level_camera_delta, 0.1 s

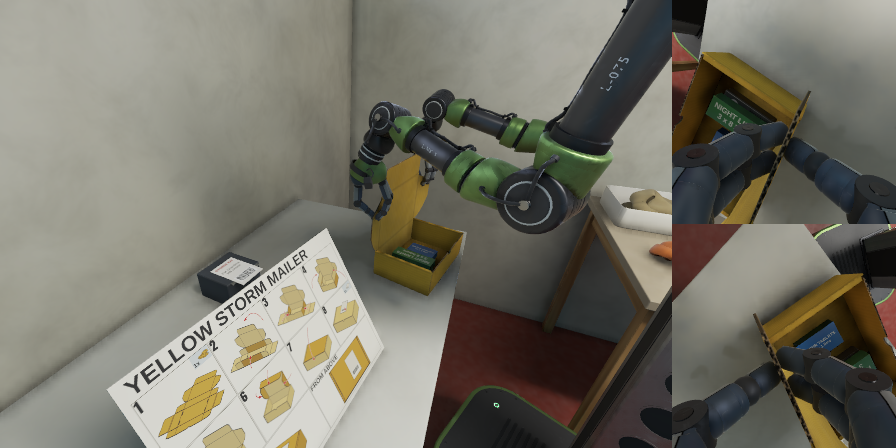R 286 369 977, 9 97 -21, 43 -23 -88, 0, tips 0 -10 144, 12 3 145, -12 8 147. L 103 369 735, 22 97 -3, -96 22 18, 0, tips 0 8 144, 12 -5 145, -12 -11 146. Base. Camera 582, 0 48 88, 100 0 0

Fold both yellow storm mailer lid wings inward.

R507501490501524502500t500510495i500495498m500489495 L511501497501476502500t500489495i500507497m500510496 B500500500
